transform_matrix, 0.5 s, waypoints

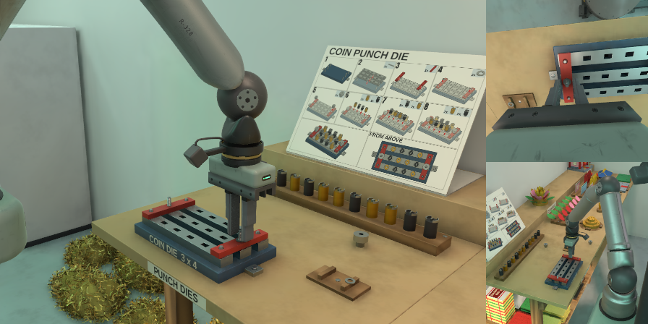R 383 -343 65, 0 0 -100, 1 100 0, 23. Base. Camera -116 -861 405, 67 69 -29, 72 -69 1
matrix: -1.000 0.009 0.001 0.383 0.009 1.000 0.000 -0.343 -0.001 0.000 -1.000 0.065; gripper: 0.023
base: 0.000 0.000 0.000

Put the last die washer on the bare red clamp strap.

matrix: -1.000 0.013 0.000 0.405 0.013 1.000 0.002 -0.396 0.000 0.002 -1.000 0.097
